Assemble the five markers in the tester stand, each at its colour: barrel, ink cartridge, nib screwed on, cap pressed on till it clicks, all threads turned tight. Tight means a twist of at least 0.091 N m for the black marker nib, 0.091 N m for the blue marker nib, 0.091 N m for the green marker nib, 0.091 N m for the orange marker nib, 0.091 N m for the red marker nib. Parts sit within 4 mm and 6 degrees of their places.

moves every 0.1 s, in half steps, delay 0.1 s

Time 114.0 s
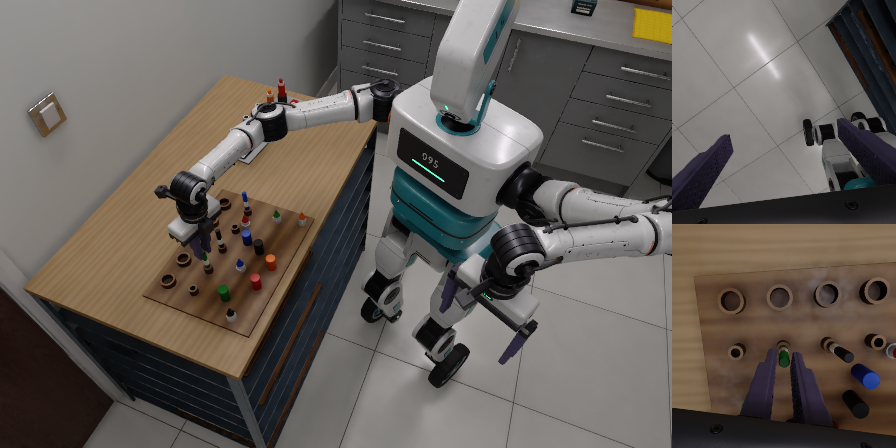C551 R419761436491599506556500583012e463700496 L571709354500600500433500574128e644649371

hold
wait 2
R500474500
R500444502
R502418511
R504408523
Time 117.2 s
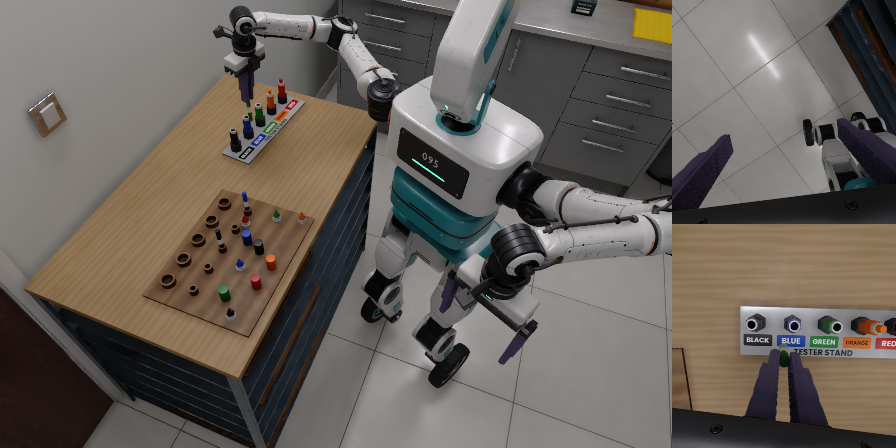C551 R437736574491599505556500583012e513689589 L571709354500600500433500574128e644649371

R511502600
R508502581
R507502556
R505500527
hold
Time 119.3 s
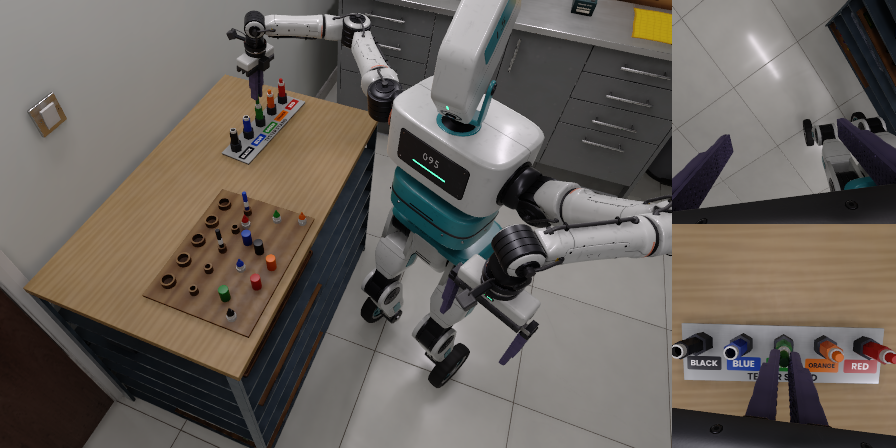C551 R440754593490599506556500583012e521691592 L571710354500600500433500574128e644649371

R500548502
R500540502
R500532502
hold
hold
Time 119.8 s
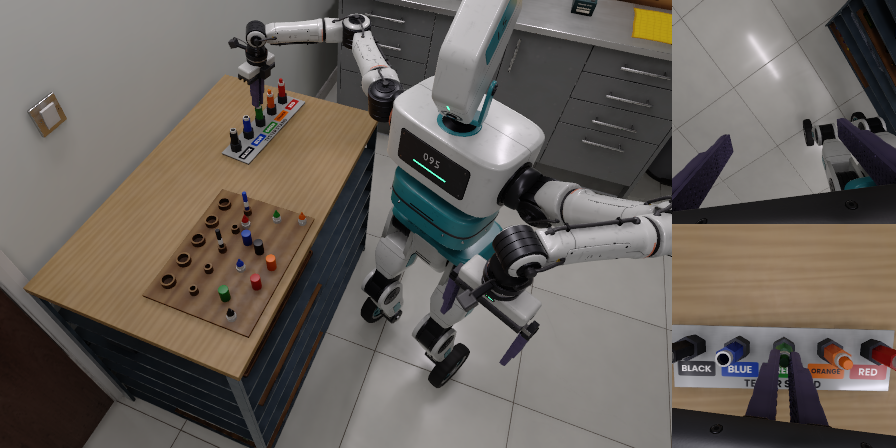C551 R439759593490599506557501582012e521691592 L571710354500600500433500574128e644649371

hold
R500514500
R500504500498500498513
R500500500
hold
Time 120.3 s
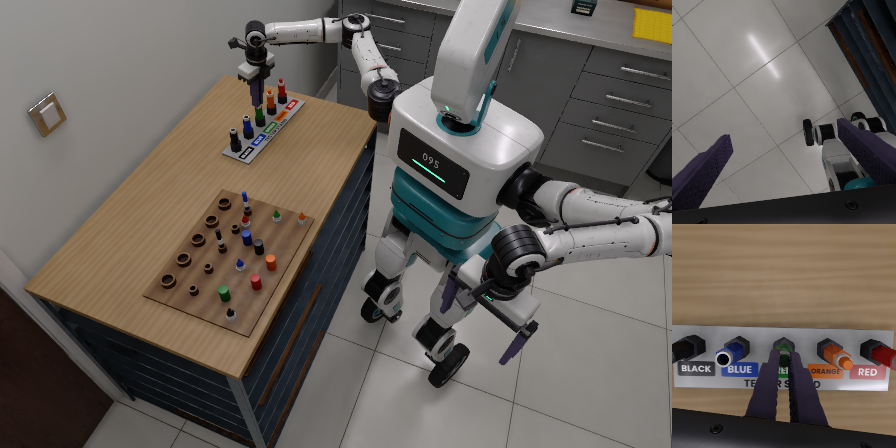C551 R439759593490599506557501582012e521691592 L571709354500600500433500574128e644649371

hold
hold
hold
R500496500
R500476498e500502500
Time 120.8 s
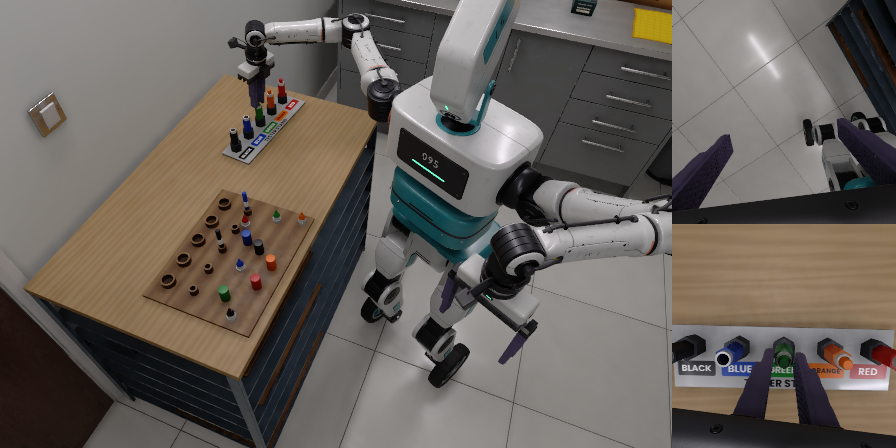C551 R439759593491599506557501582025e521691592 L571709354500600500433500574128e644649371

R502454492500500500505e498500500
R502454460
R501466425
R501482404
R500496398
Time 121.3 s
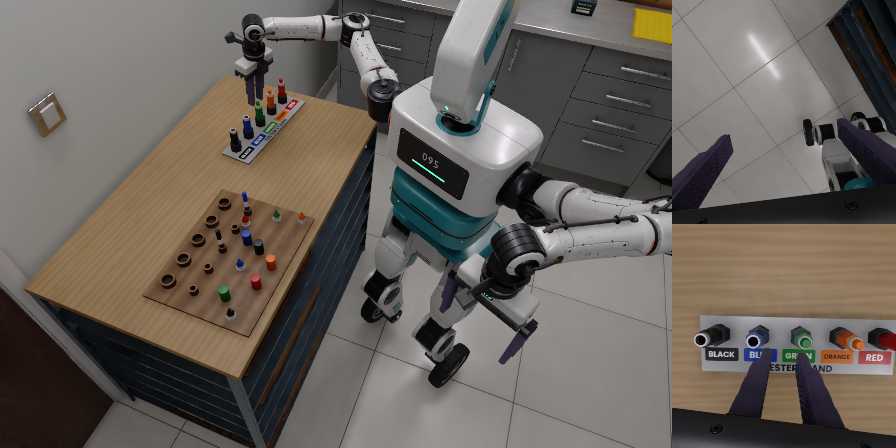C551 R440749578490599506557501582030e519690591 L571709354500600500433500574128e644649371

R502502396e469508492
R503504394
R501504394
R501502394
R502502396
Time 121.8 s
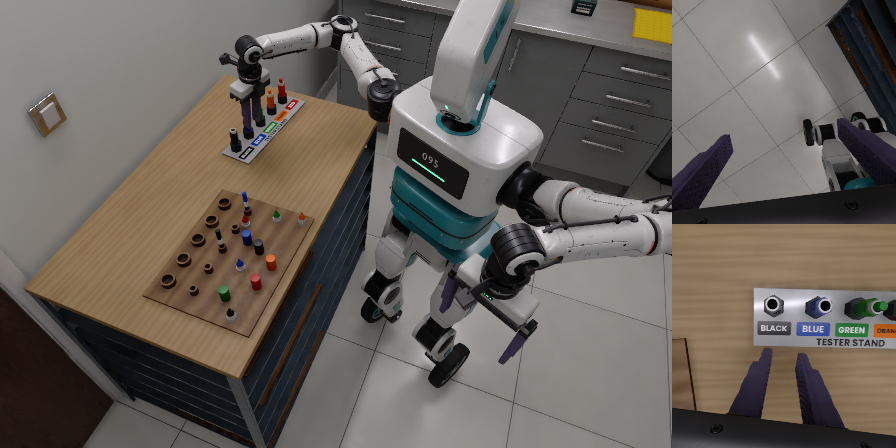C551 R440750549490599506557500582030e508691587 L571709354500600500433500574128e644649371

R502502396
R503502394
R501502394
R500502396
R500502396
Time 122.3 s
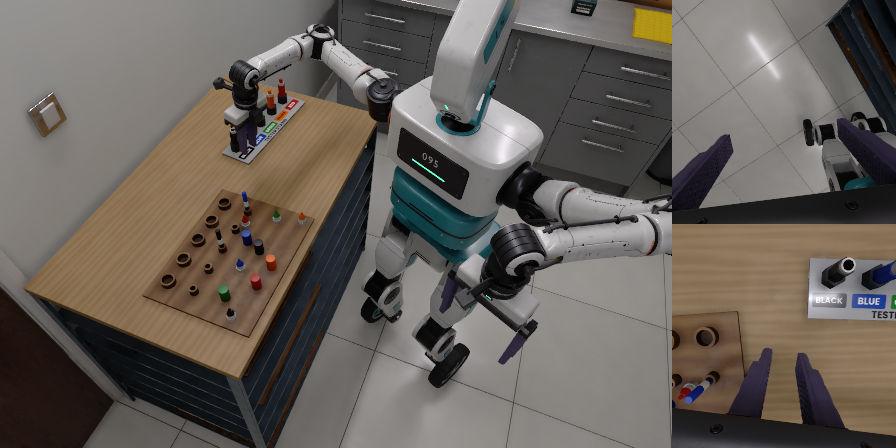C551 R440750521491599506557500582030e490694577 L571709354500600500433500574128e644649371

R500502396
R502504396500498498500
R502506396
R501508402e447512426
R501520433
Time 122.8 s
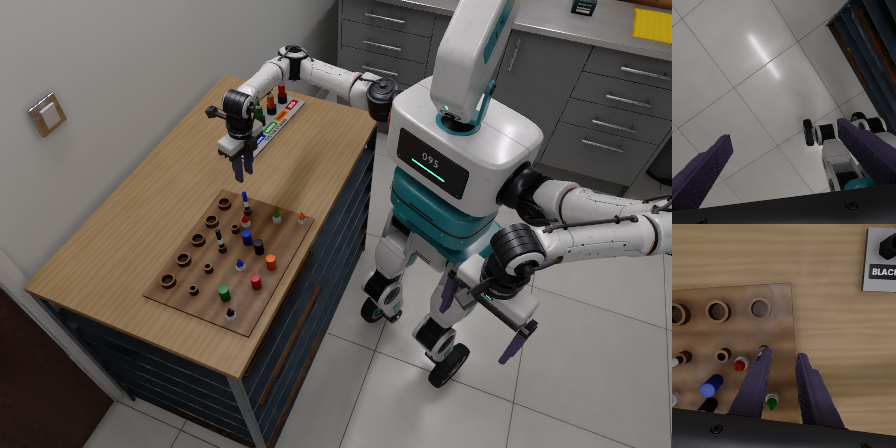C551 R440751492492599507556499583030e472699557 L571709354500600500433500574128e644649371

R500530467
R500524490
hold
hold
R500500500
R500502500
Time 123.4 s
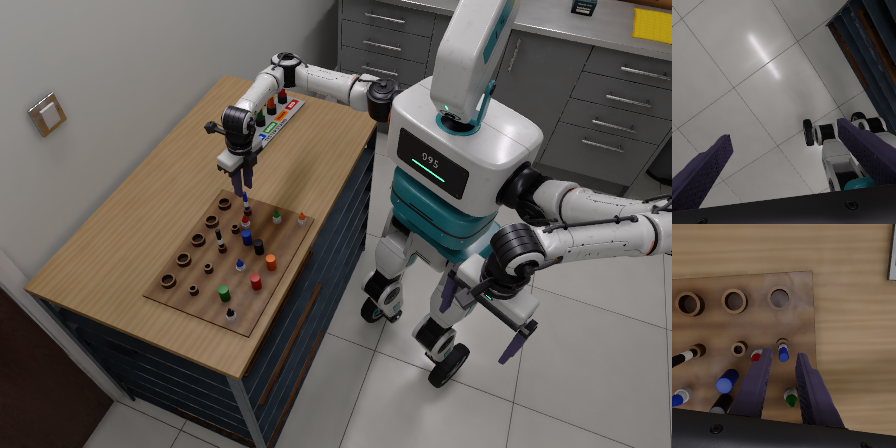C551 R440756488491599506556500583030e471700554 L571709354500600500433500574128e644649371

R500510500
R500520502
R498522502
R498518500
R500512500
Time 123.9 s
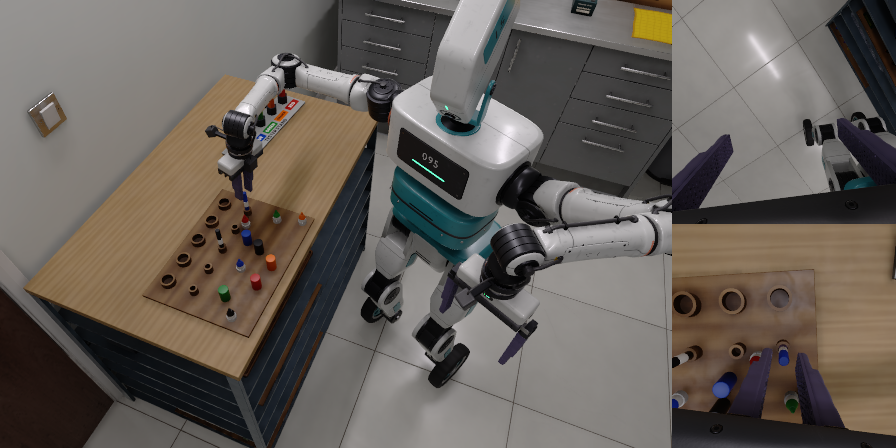C551 R440760488491599506556500583030e471701554 L571709354500600500433500574128e644649371

hold
hold
R500498500500500500471
hold
R500500498
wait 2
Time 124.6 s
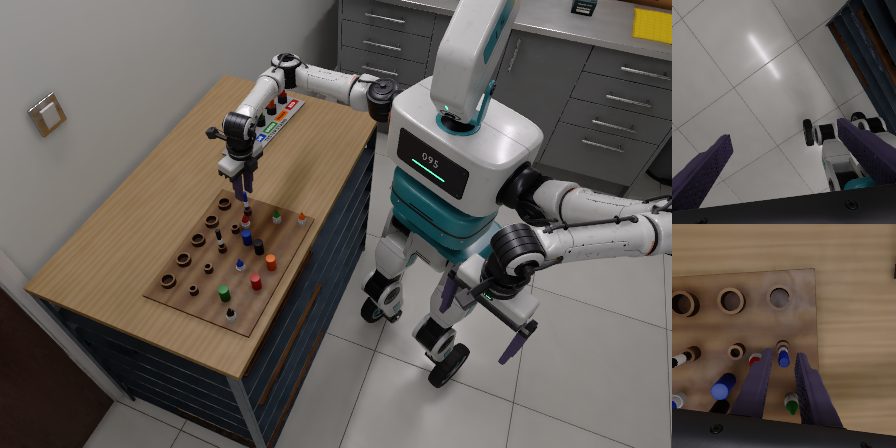C551 R440761488491599506556500583012e471701554 L571709354500600500433500574128e644649371

hold
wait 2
R500476500
R499450506
R496438530
R495440558500502500500
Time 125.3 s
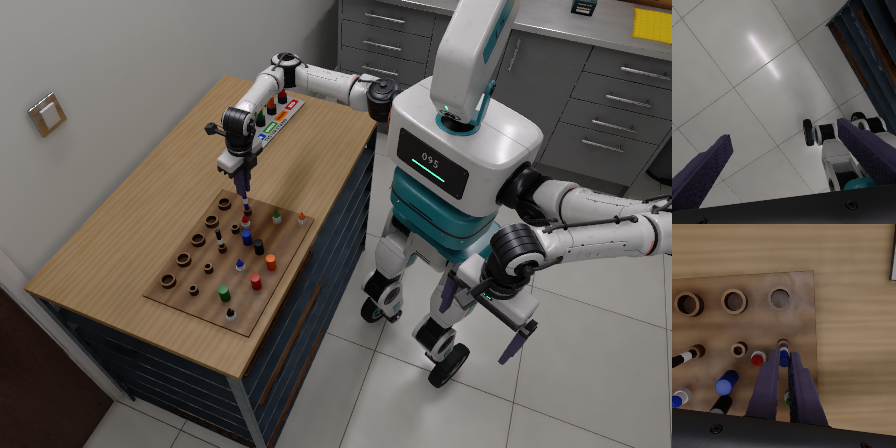C551 R440754489491599506556500583012e472699556 L571709354500600500433500574128e644649371

R492454580
R489472596
R488480602
R490482602
R490480600
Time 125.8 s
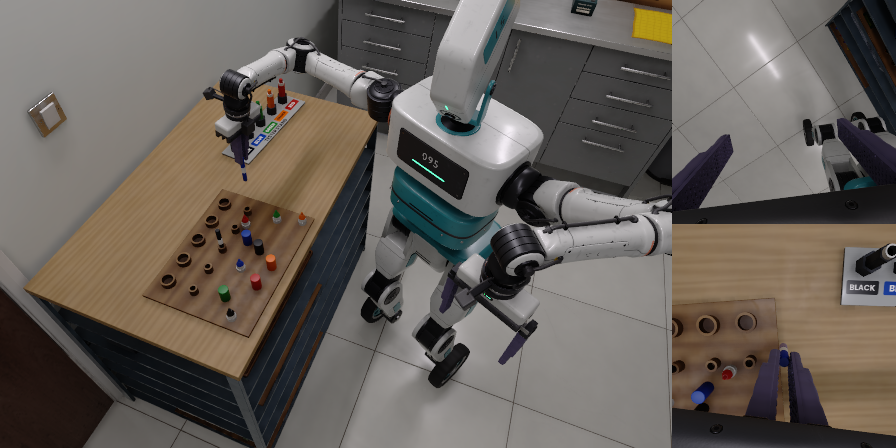C551 R437744513491599506556500583012e484695572 L571709354500600500433500574128e644649371

R488480602
R488480602
R488480600e544498533
R488480600e543502529
R488482602e538500524
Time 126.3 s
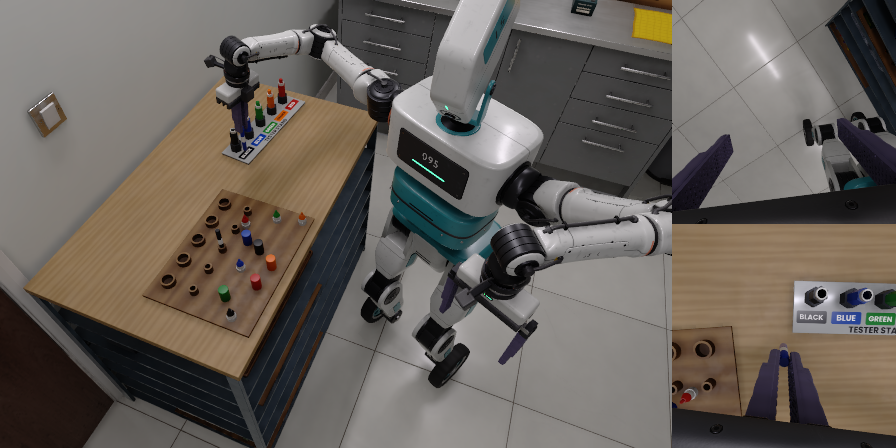C551 R435738541491599505556500583012e498693582 L571709354500600500433500574128e644649371

R490480602e535490519
R490480602e537474518
R488482600e534460513
R488486591e531466510
R493506566e517480505
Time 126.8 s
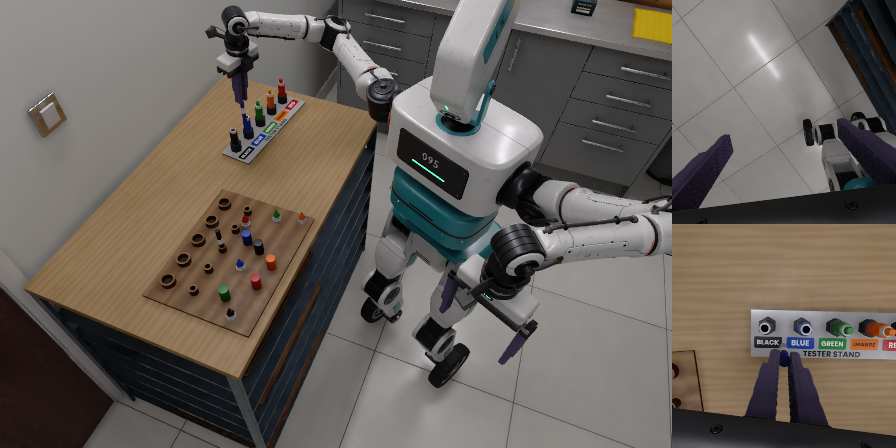C551 R432733569492600506556500583012e507687586 L571709354500600500433500574128e644649371

R495526536e515494505
R497520514
R500506502
hold
hold
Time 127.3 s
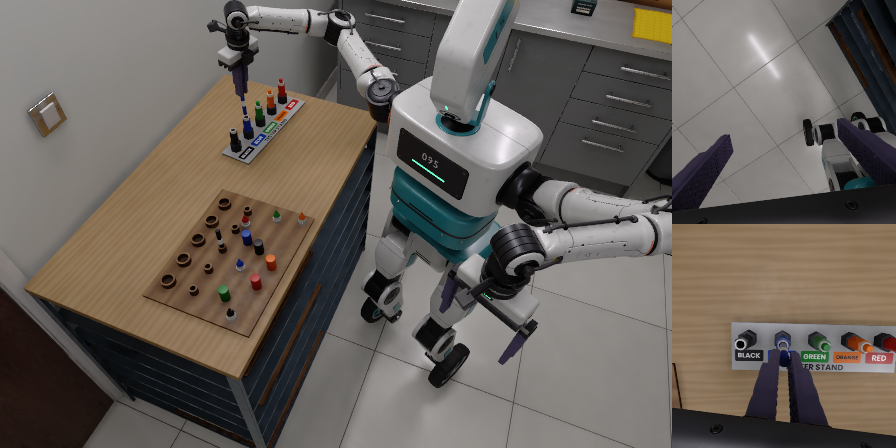C551 R431736576491599506556500583012e509686587 L571709354500600500433500574128e644649371

R500506500
R500512500
R500512500500500502500
R500512500
R500512500
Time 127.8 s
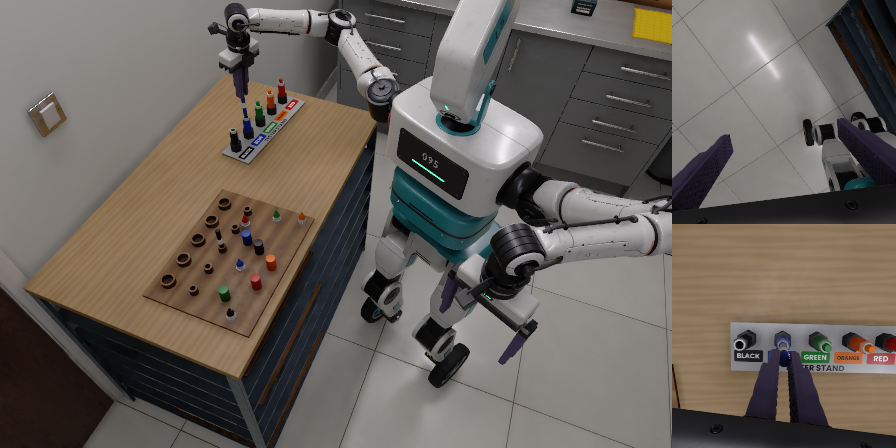C551 R431738576491599506556500583012e510686588 L571709354500600500433500574128e644649371

R500518498
R500532498
R502548500
R500564502
R500570502
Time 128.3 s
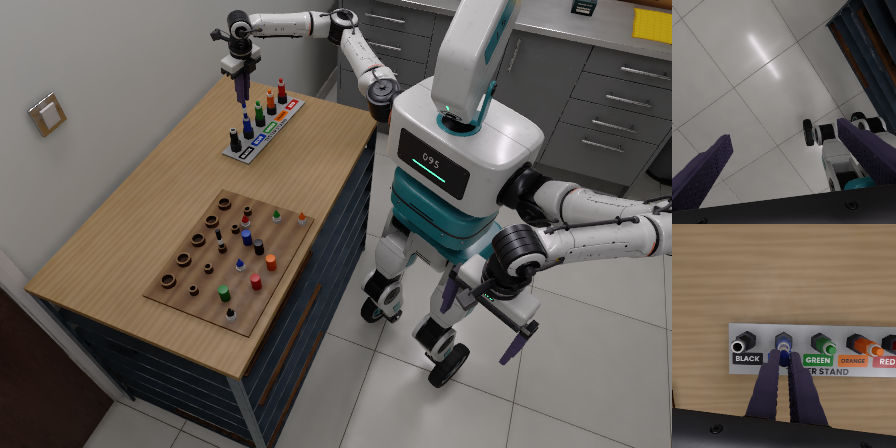C551 R431746576490599506557501582012e511686588 L571709354500600500433500574128e644649371

R500564500
R500552500e500512502
R500546502
R500544502
R500536502
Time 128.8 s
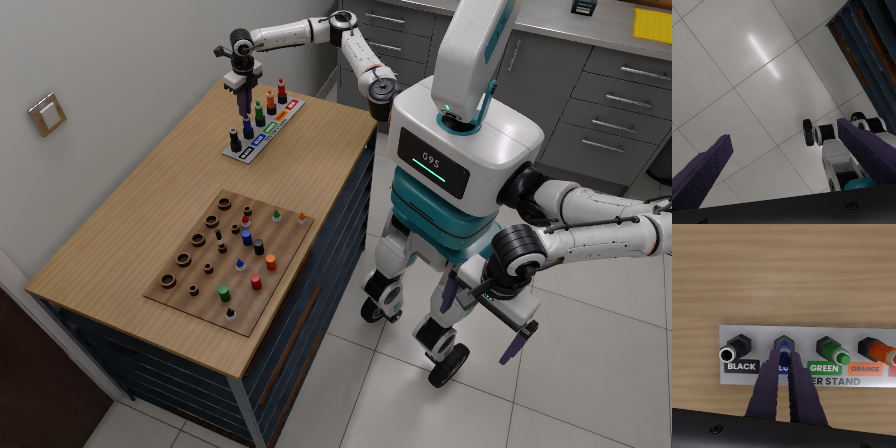C551 R431758576490599506557501582012e511688588 L571709354500600500433500574128e644648371

R500528502
R500530502
hold
hold
R502514500
R502502500499500496513
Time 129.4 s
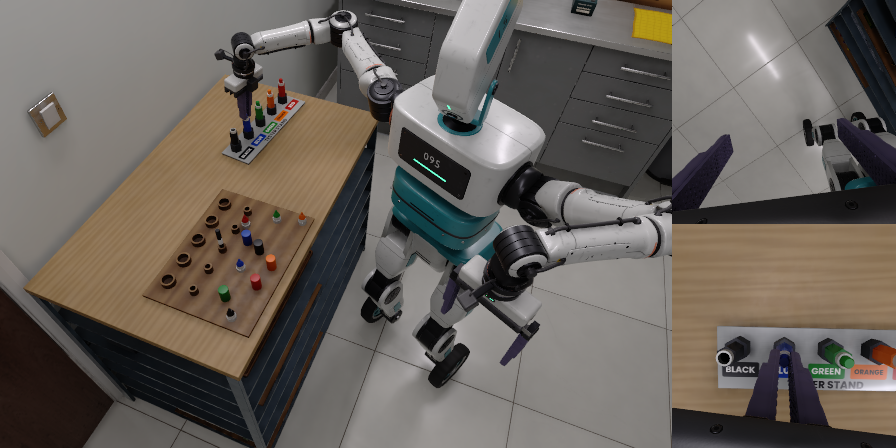C551 R431759576489599506557501582012e511688588 L571710354500600500433500574128e644648371

R500500500
hold
hold
hold
hold
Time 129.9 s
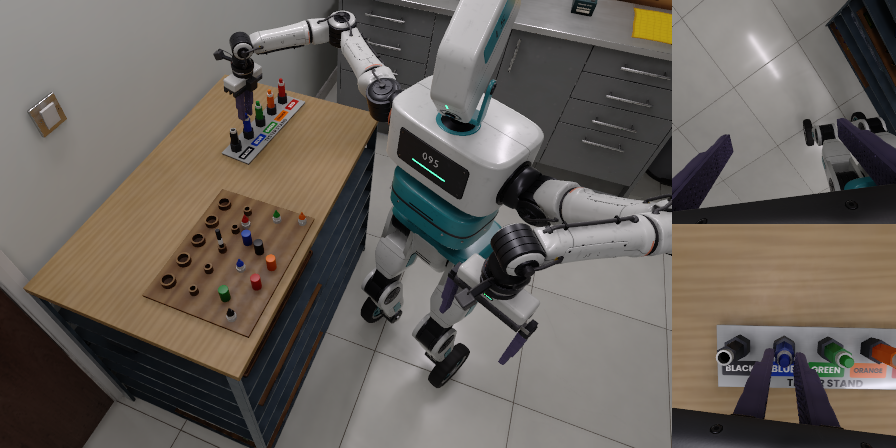C551 R431759576491599506557500582025e511687588 L571709354500600500433500574128e644648371

R500496500
R500476500
R501456494500500500505
R499454463
R498464430
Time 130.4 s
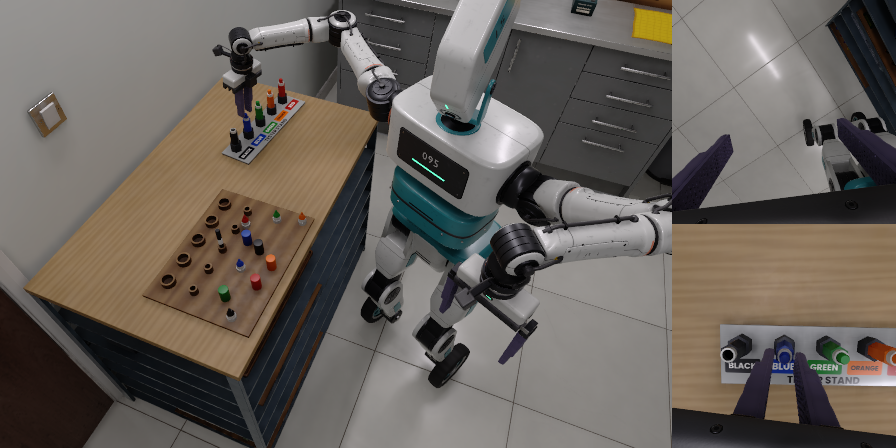C551 R431753574491599506557501582025e510687588 L571709354500600500433500574128e644648371

R496482409
R497496402e459514482
R498502400e455520479
R496502399
R496502397
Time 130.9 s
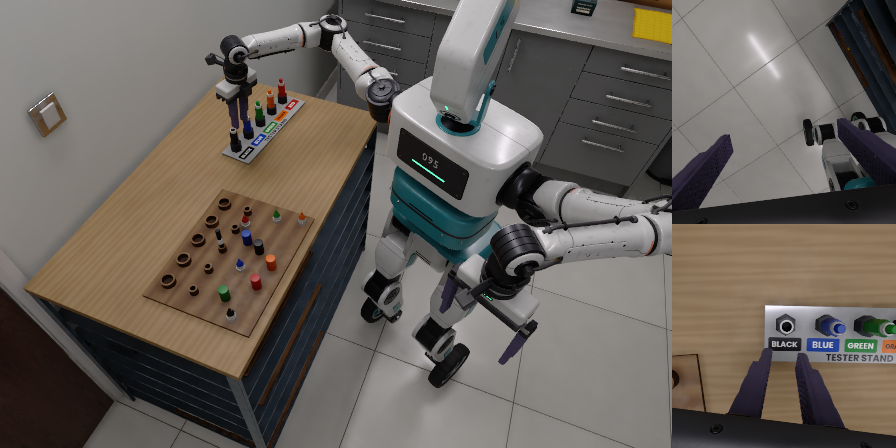C551 R430749549491599506557500582030e499690583 L571709354500600500433500574128e644649371

R498502398
R498502400
R498502400
R496502399
R496502399
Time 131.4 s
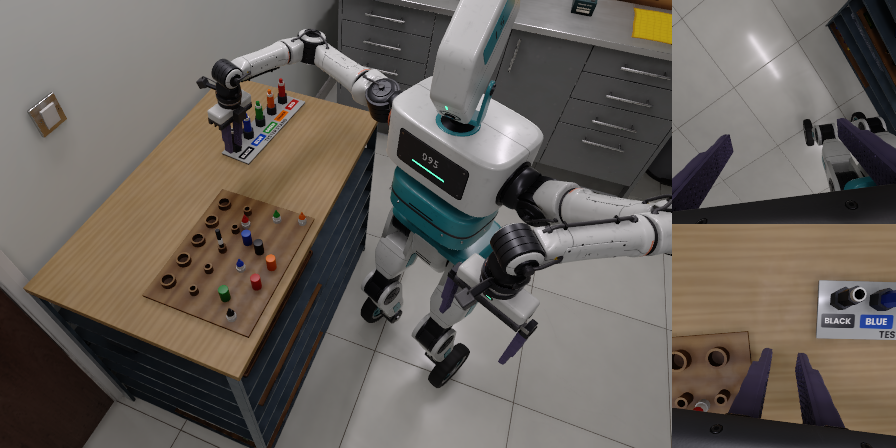C551 R429750521491599506557500582030e483696570 L571709354500600500433500574128e644649371

R496502399
R498502398500498500500
R496502397e452516423
R496502399e458508422
R498502400e464512417
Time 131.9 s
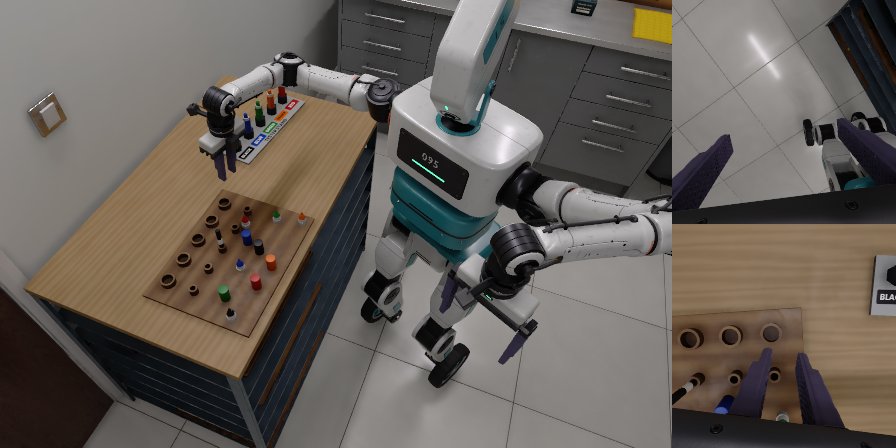C551 R428750493491599506556500583030e468702550 L571709354500600500433500574128e644649371

R498502400e468510414
R496502399e474506413
R496502399e479498410
R498504400498500500500e485492411
R498508408e491490421
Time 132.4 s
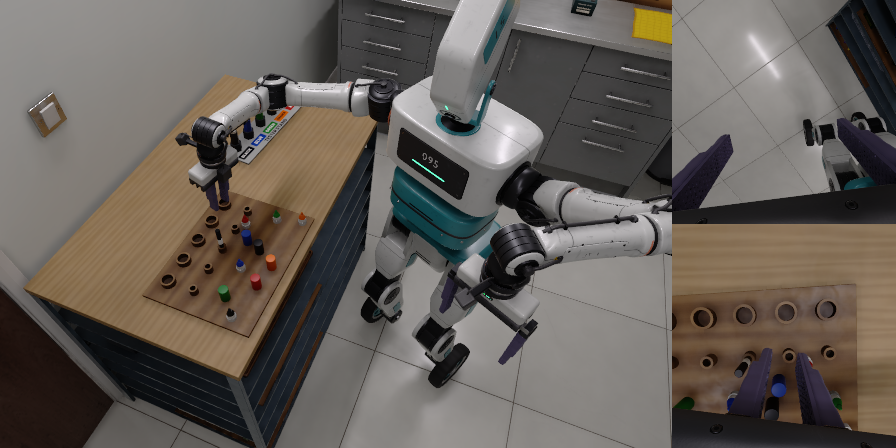C551 R427751465492599507556499583030e461702524 L571709354500600500433500574128e644649371

R498522438e496502446
R498530469
R498522489
hold
hold
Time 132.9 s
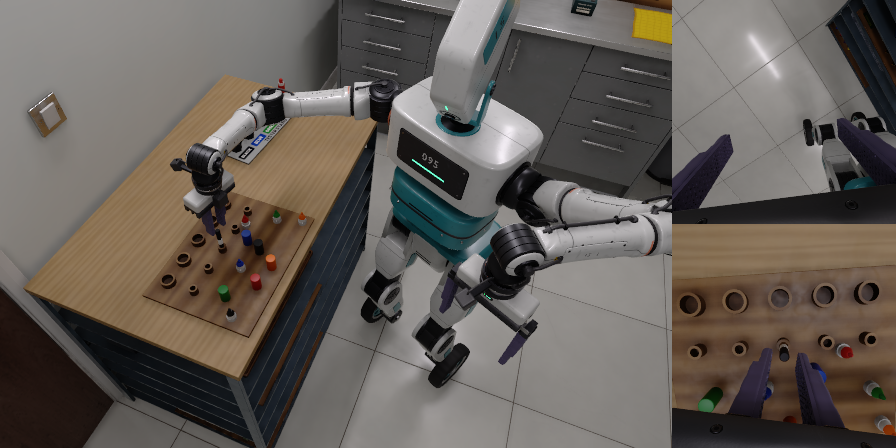C551 R426756453492599506556500583030e461703517 L571709354500600500433500574128e644649371

hold
R502512502
R502522502
R500524500
R500520500
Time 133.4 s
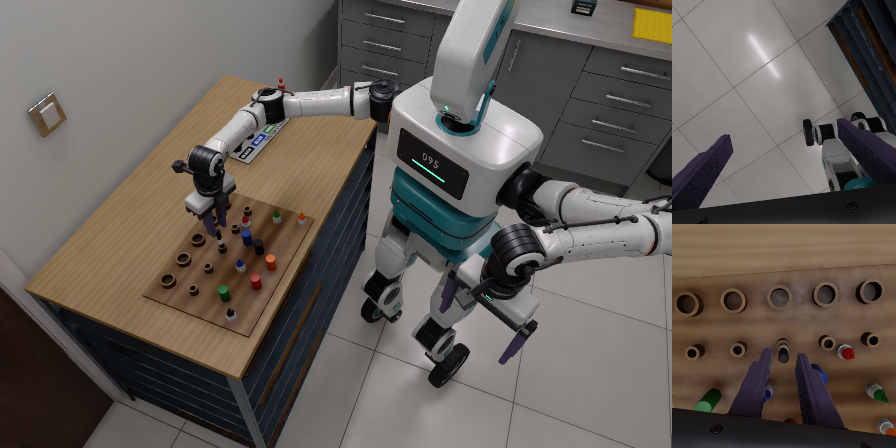C551 R426758453491599506556500583030e461705518 L571709354500600500433500574128e644649371

R500512500
hold
hold
R500500500500500500470
hold
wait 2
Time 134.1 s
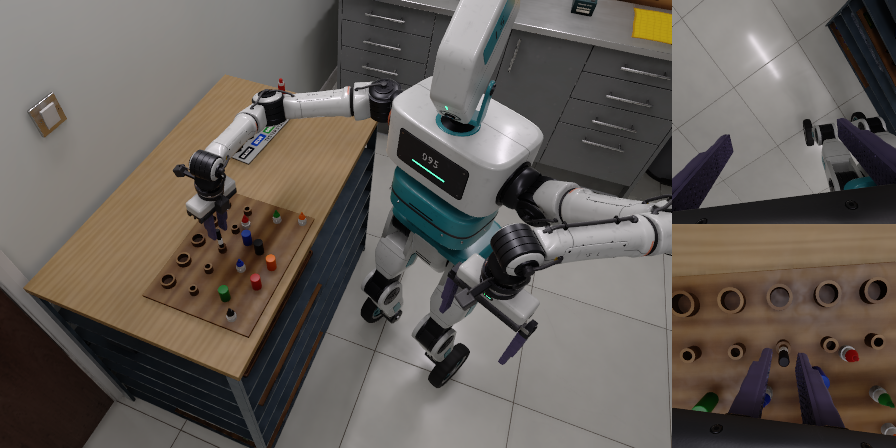C551 R426761453491599506556500583026e461706518 L571709354500600500433500574128e644649371

hold
hold
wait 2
R500474500
R498450508
R498448542
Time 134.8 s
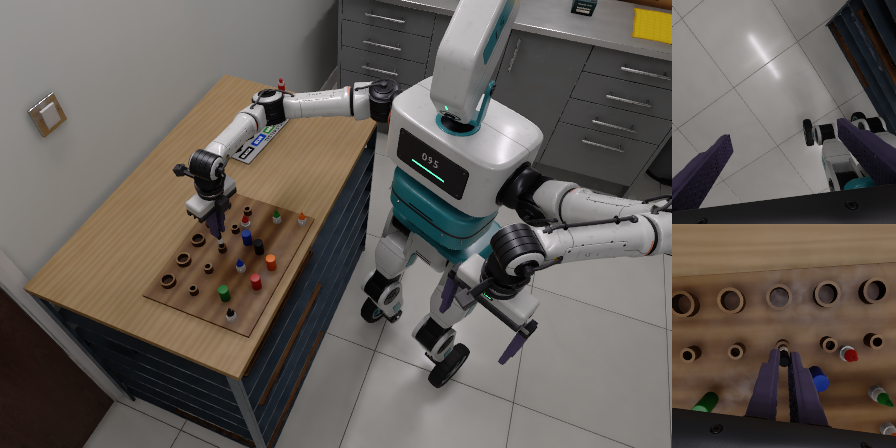C551 R426757453491599505556500583012e461703518 L571709354500600500433500574128e644649371

R496462581
R496472599
R497478606
R497480606
R496478603
